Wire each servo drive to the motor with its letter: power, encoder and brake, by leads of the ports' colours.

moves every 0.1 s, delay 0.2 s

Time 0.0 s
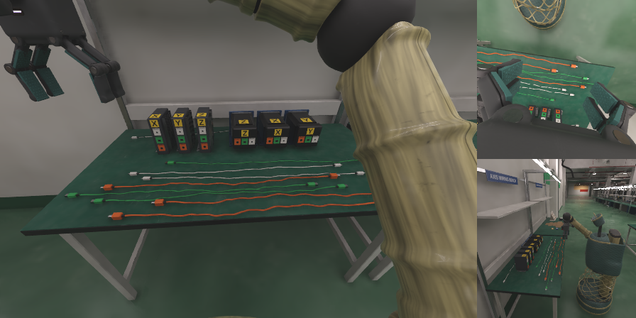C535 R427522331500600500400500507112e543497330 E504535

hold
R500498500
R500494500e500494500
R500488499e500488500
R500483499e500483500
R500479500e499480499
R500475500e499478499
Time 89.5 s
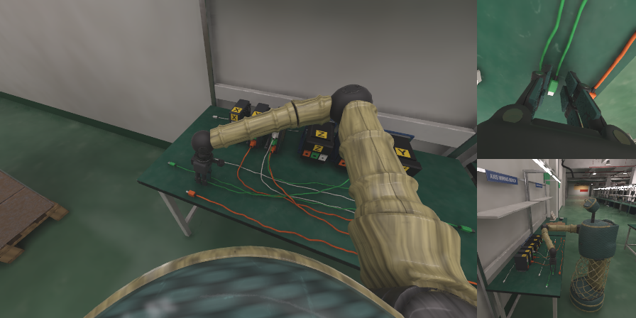C547 R458663370484599504470500405028e581570370 E492547

R500504500500500500490
R499504500500500500490
R500504500500501500490
R500503501500501500482
hold
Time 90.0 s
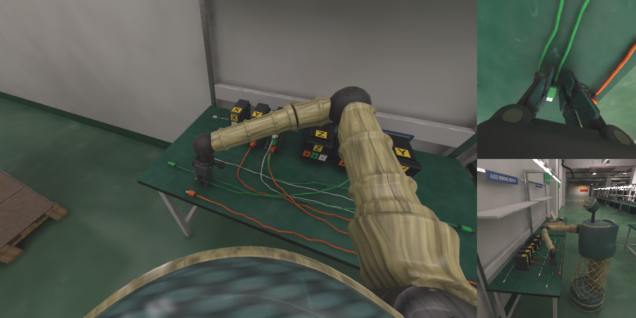C546 R458663370485599505470500405017e581569370 E492547

hold
hold
hold
R503492503
R507480506
R513467510e520482494
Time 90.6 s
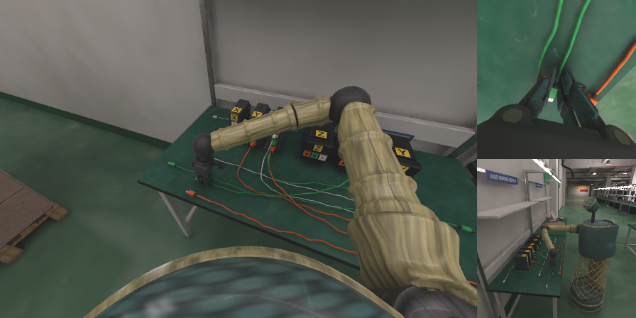C546 R458663370485599505469500405014e582568370 E492547

R519460513e525483492
R525463518499501500500
R528471520499505500500
R526481519500515500500e524489490
R522487516500525500500e518493492
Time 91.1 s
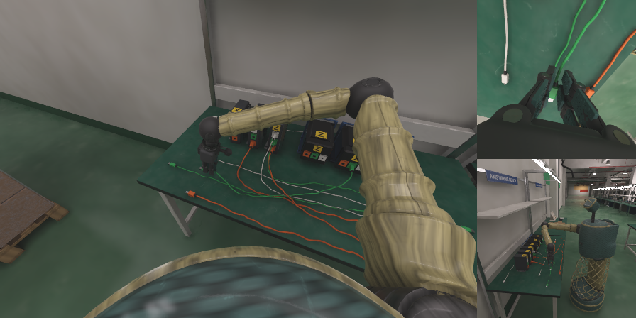C546 R469646378485599504468499405014e595559365 E492547

R520493515500529500500e515494493
R520495515500530499500e513493494
R520495514500530499500e510494495
R520496514500530500500e509495495
R520497515500530500500e510496495
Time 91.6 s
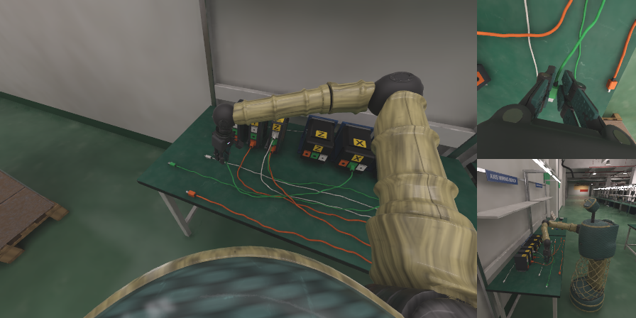C547 R481640387489599511427499432014e604555361 E492547

R520496515500530499500e507496496
R520496514500530499500e507496496
R520496514501530500500e509496495
R521496515501530500500e506496496
R521498515500530499500e505497497
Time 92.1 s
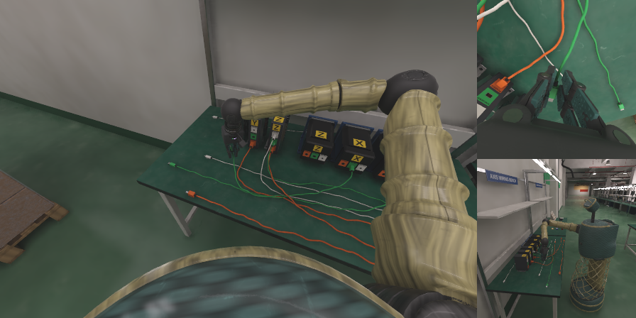C547 R492638395496599515401499484014e609553358 E492547

R520499516500529500500e506500497
R521501519500526500500e506501497
R524506524500516500500e507504497
R524512527500506500500e508508497
R517516523e505509499
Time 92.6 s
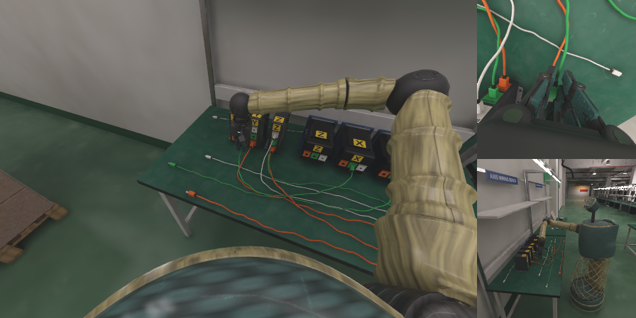C546 R504638405504599515406499535014e613553356 E492547

R509514516e500507501
R503507510501500499500e500505501
R501502505e499502501
R501499504
R501500503
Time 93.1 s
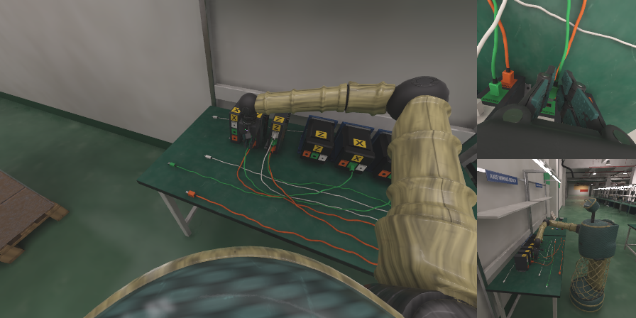C547 R511644414505599515407499538015e614557356 E492547

R501500502
hold
hold
R499499499
hold
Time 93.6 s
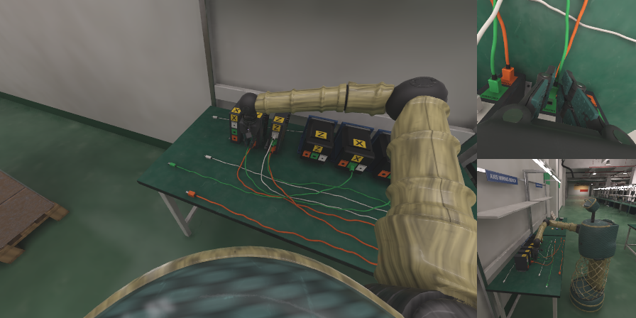C547 R512644416505599515407499538014e613557356 E492547

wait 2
R499500500
R499500501
R500500503
R501500504
R502500505
R502500505
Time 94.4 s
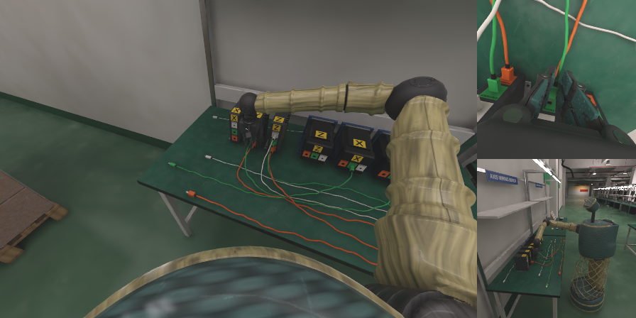C547 R512645416506599515407500538014e613557357 E492547

R502499505
R502499505
R502500506
R502500507
R503500508
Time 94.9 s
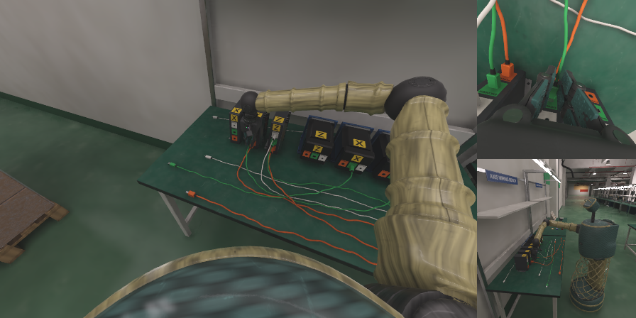C546 R513645419505599514407500538014e613557357 E492547

R503500509
R504500510
R504500511e501504500
R504500511
R500501501500500500500
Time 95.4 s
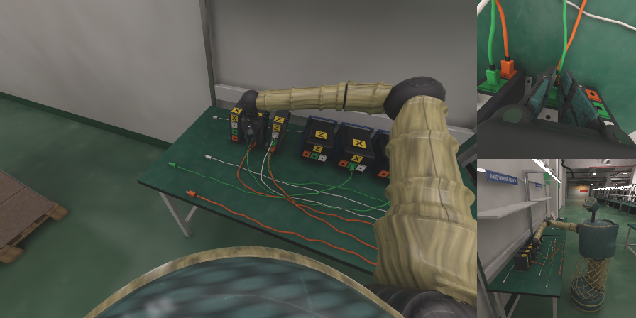C546 R514644421505599513407500538014e613558357 E492547

R500500501502500500500
hold
R500500501
hold
hold
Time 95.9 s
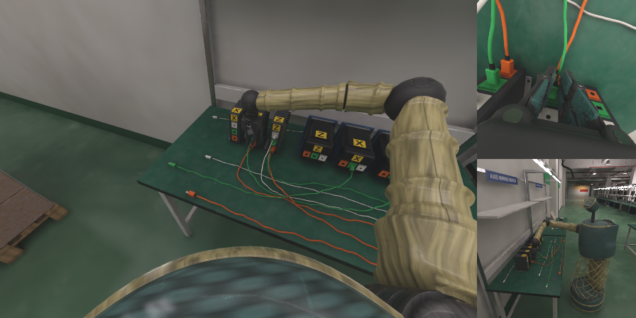C546 R514644421505599514407499538014e613557357 E492547

R500500500501500500500
R499500499
hold
hold
R499499499500500500510
hold
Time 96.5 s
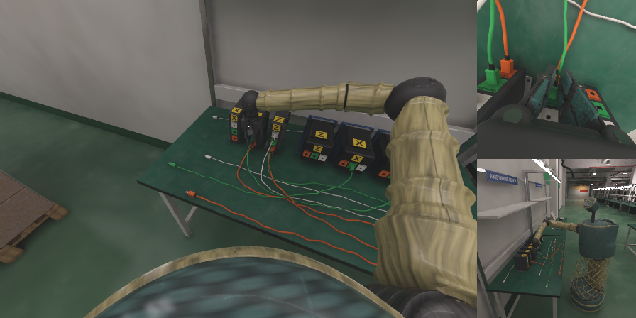C547 R513645420505599515407499538014e613557357 E492547

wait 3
R500500500
hold
hold
R497491494
R493483487
R487478483
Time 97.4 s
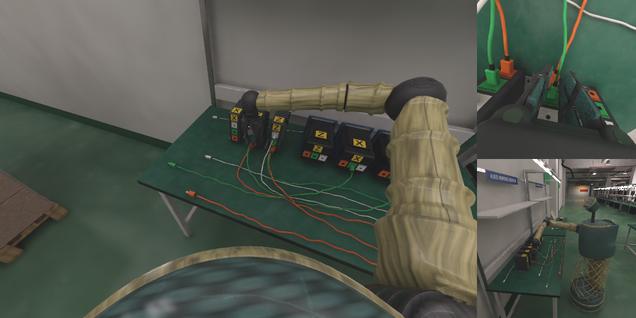C547 R513644420505599515407499538025e613556356 E492547

R481480483500498500535
R473485487499489500500e486494506
R467490492498480500500e482499509
R466496496497474500500e480501510
R465499498497472500500e478504511
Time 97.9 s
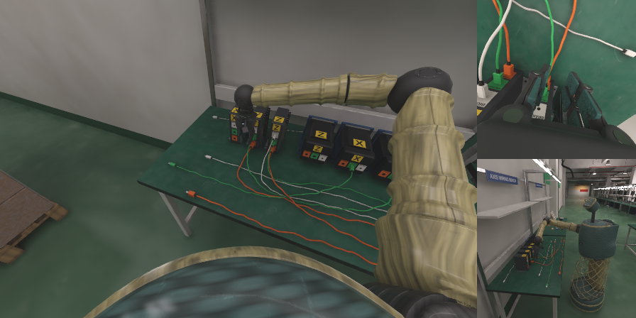C546 R503634412503599515404499526056e608551358 E492547

R465502500498471500500e477506511
R466505501498471500500e476507511
R466507501497471500500e475509511
R467509501498471499500e473510511
R469513501498471499500e473510510
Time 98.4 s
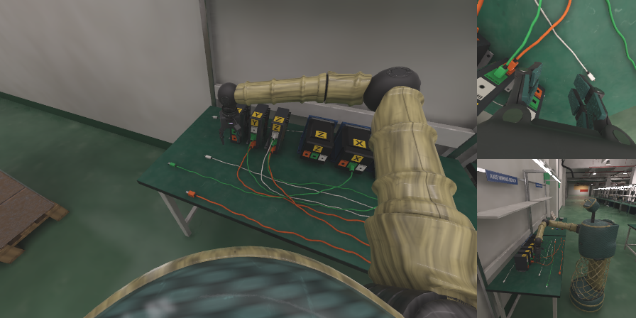C547 R484635412497599510404500473060e594555365 E492547

R470515501498471499500e471512510
R471517501499471499500e473515509
R473521500499471499500e473515508
R475523501499472498500e473516507
R477525500499474498500e474517506
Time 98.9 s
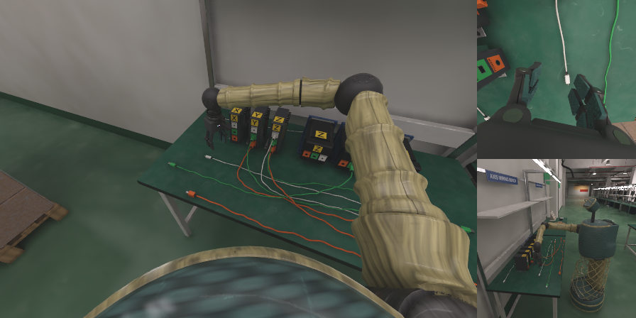C547 R467644413496600503433500425060e579562370 E492547

R482521500500482499500e481514504
R487516500500491500500
R493508501
hold
hold
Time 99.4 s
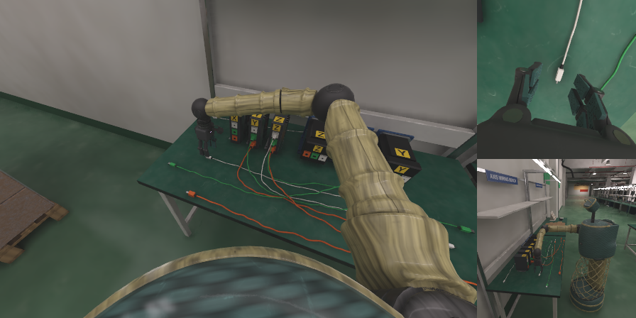C547 R457655413497600500462500407060e568568372 E492547

hold
hold
R505504495501500500467
R511509491
R512513492500501500500
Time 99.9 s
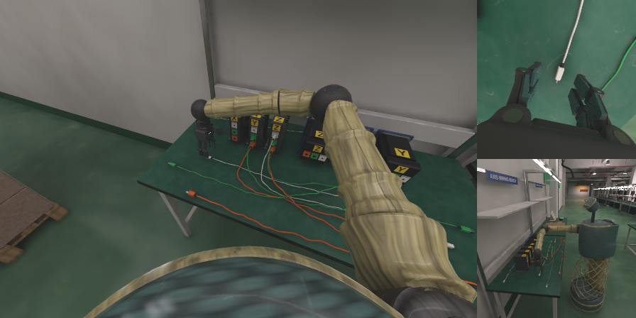C547 R457655413497600501462500408060e570568372 E492547

R509516494e508508499
R505517496500501499500e503511500
R503515498
R502510499500500500500
R501507499
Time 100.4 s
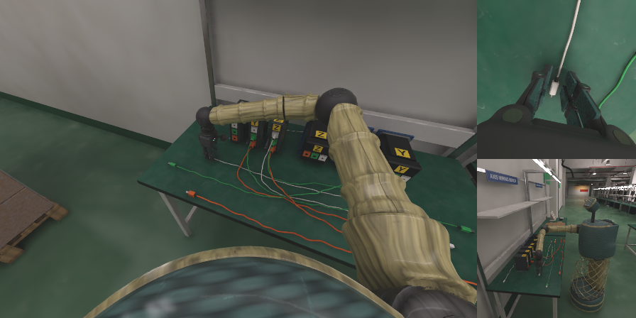C547 R462663409498600502461501408027e573572372 E492547

hold
hold
R500504500500500500473
hold
hold
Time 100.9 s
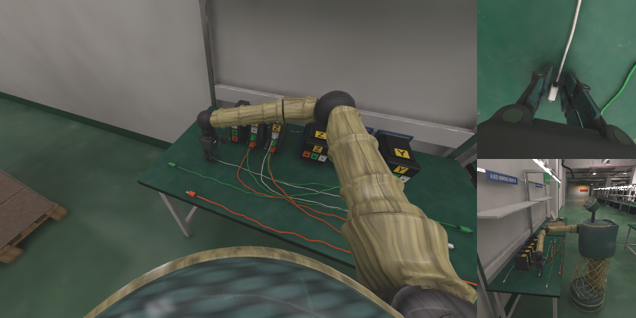C546 R462665409498600501461500408025e573573372 E492547

hold
hold
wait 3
R504491500
R508479500501502500500e510488498
R510467499500510500500e513484497
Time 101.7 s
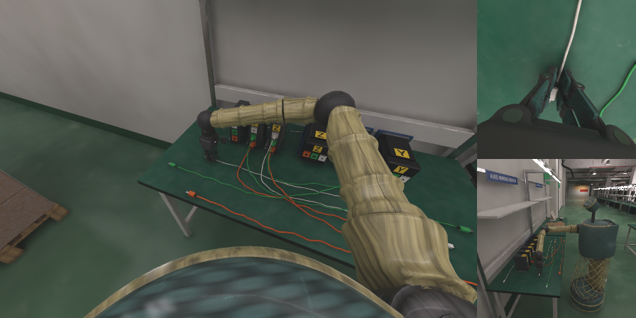C546 R462665409498600501461500408011e574572372 E492547

R511462499500520500500e514479496
R512463500500527500500e512477496
R513468499499530500500e514480495
R517472499499530500500e516482494
R521474498500531500500e518482493
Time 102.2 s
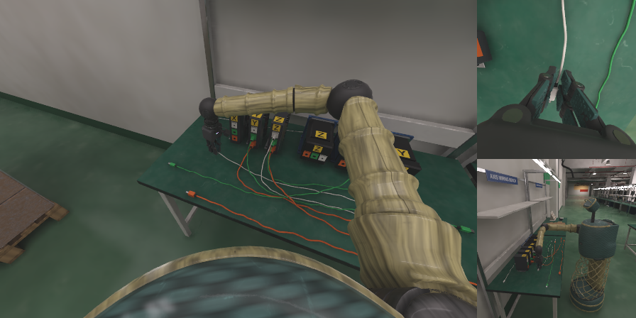C546 R469647409498600503433501426011e582561369 E492547

R524476498500531499500e520483492
R526479498499531499500e523486491
R528484499499531500500e525489490
R530487498500531500500e526490489
R531488498500531500500e525492489
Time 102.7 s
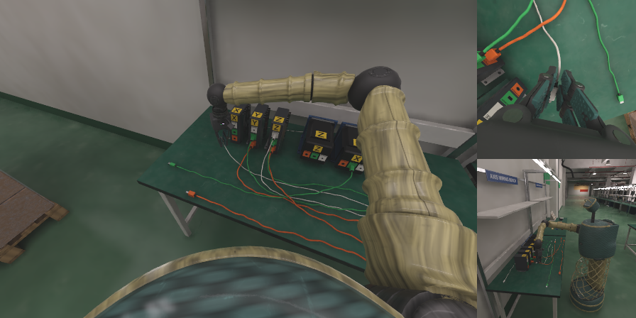C546 R482634408500600503403500476011e594552364 E492547

R532490498500530500500e525492488
R535492500500527499500e527494487
R537495503499522499500
R534503508499513500500
R527509513e516507493
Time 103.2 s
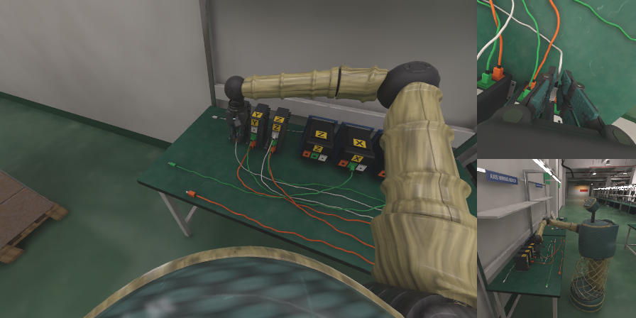C546 R500628408501600503405500531011e609549357 E492547

R517513515
R509513514
R504508510
R502502506
R501500504
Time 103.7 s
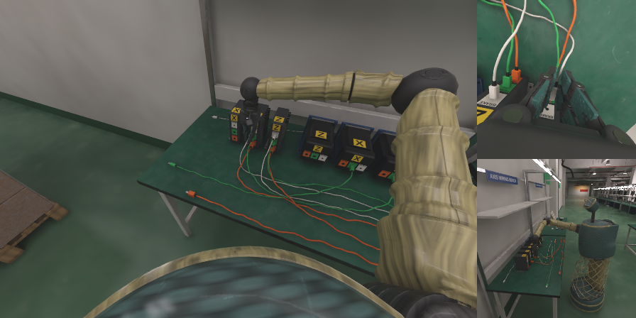C547 R511634414501600502408501538011e613552355 E492547

R501500503
R500500502
hold
hold
hold
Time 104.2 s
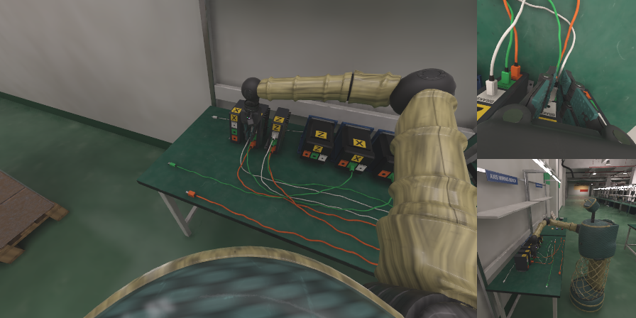C547 R512634416501600502407500538011e613552356 E492547

R500499501
R501499503
R501499504
R502499505
R502500505
R502500505
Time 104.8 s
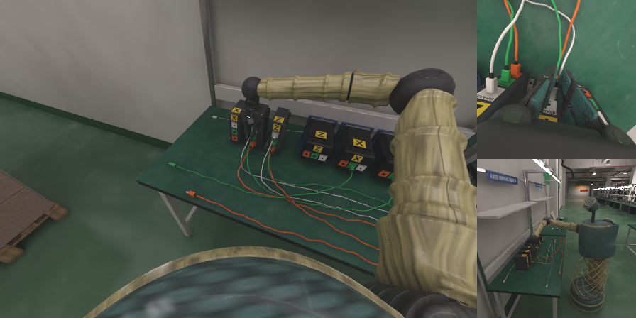C547 R512634418501600502407500538011e613552356 E492547

R502500505e500504501
R502499505
R502499506
R502499507
R503499508
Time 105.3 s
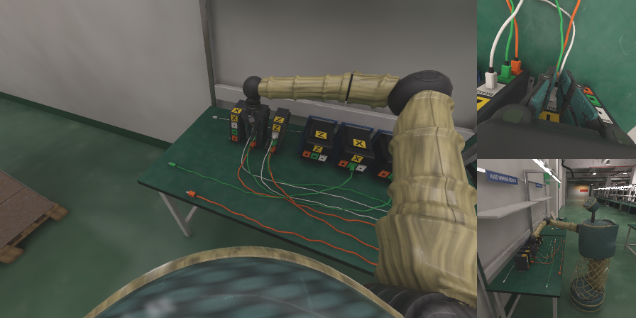C546 R513634420501600501407501538011e613553356 E492547

R503499508
R503499509
R504499512
R505499514
R500501501501500500500
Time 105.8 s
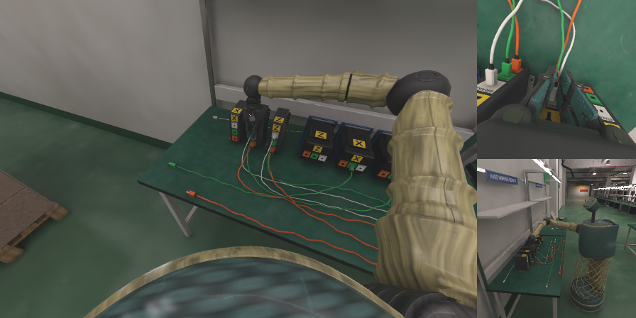C546 R514634422501600500407501538011e612553357 E492547

R500500501
R500500501502500499500
hold
hold
hold
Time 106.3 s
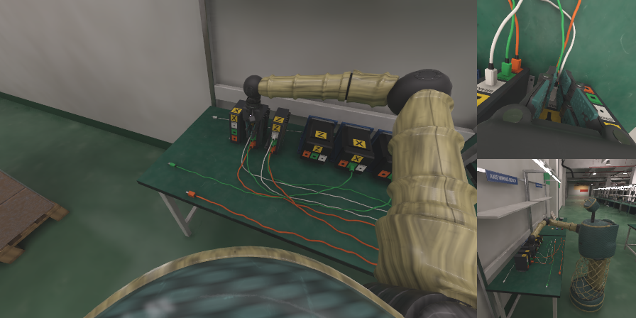C546 R514634421501600501407501538011e612552357 E492547

R500499500502500500500
R499499499
hold
hold
R499498499500501500510
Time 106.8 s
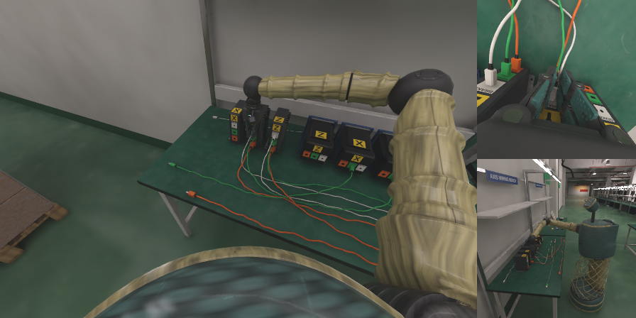C547 R514634421501600502407500538011e612552356 E492547

hold
hold
hold
hold
hold
R500500500
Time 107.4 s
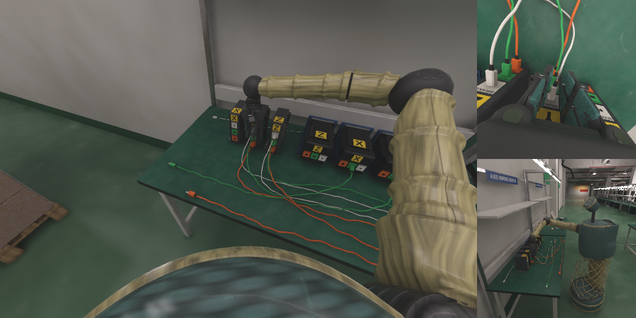C546 R514634421501600502408500539022e612552356 E492547

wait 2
R496491493
R492481484500499500538e502491497
R484475474500498500500e501489497
R475476465500495500500e496487499
R465483461501485499500e489488503
R458491459502476499500e482491507
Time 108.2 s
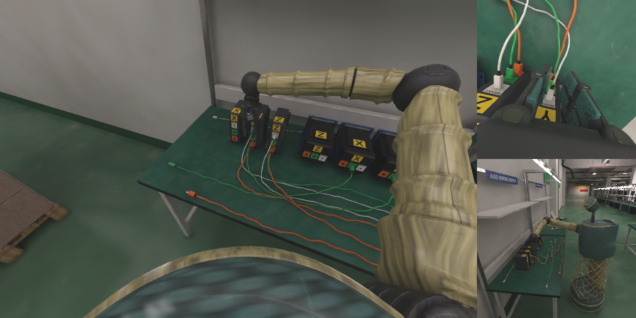C546 R509626413501600503407500536050e612547355 E492547

R455497459502471500500e479495509
R455501460502470500500e475498511
R455503461502470500500e473500512
R455503461502470501500e470501512
R455504460501470501500e471500511
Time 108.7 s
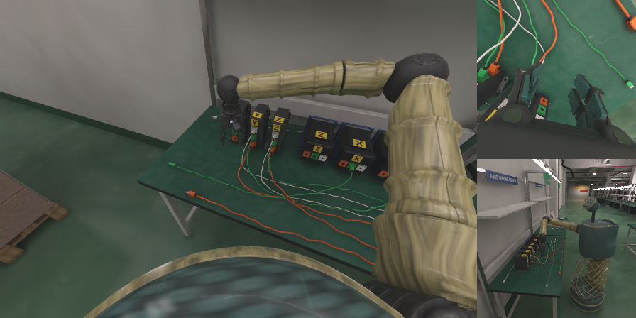C546 R486623390500600508401501489060e600544360 E492547

R455506460501470501500e468504512
R457514463502470502500e468509512
R461522467502471502500e469511511
R466532470501471502500e471519511
R469540473501471502500e473527511
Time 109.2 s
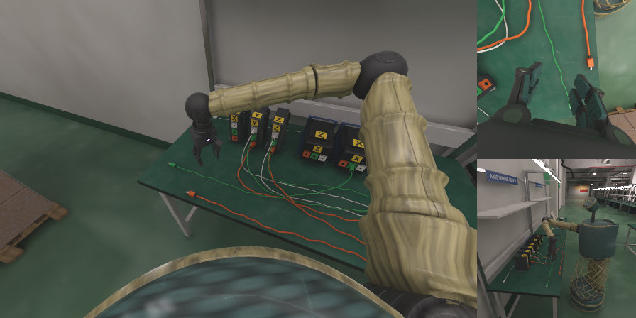C546 R462628369493599510423501436060e582547367 E492547

R475545478501474503500e477530509
R481545483500479502500e481528507
R487534488500487502500e487524505
R492522493500495501500
R496511497
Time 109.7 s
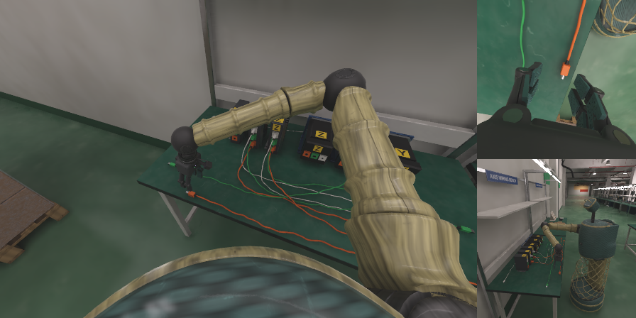C547 R447650356486599506461500408060e569560371 E492547

hold
hold
hold
hold
R505504496500500500473
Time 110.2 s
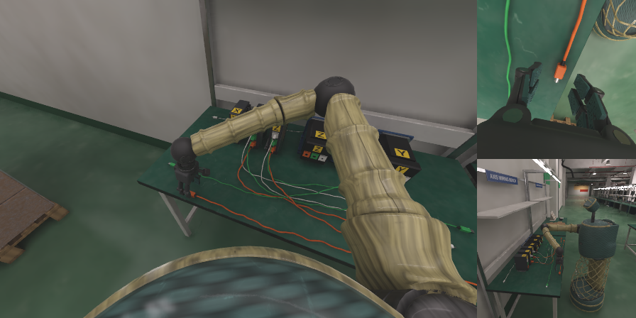C547 R446654355486599506463500407060e568563372 E492547

R511509492500501500500
R512513491
R509516493500501500500e506511500
R505517496500501500500e503514500
R504516498
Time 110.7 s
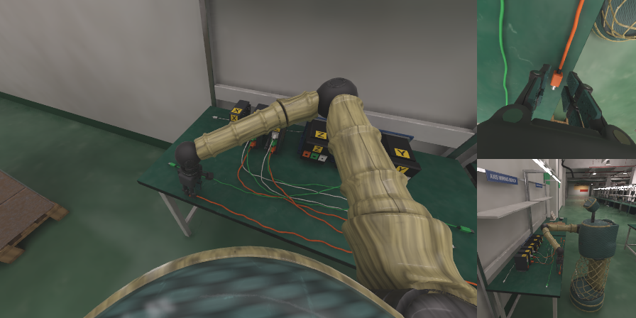C546 R450659352486599506462500407033e570565372 E492547

R502511499
R500506499
R500504499
hold
R500504500500500500490
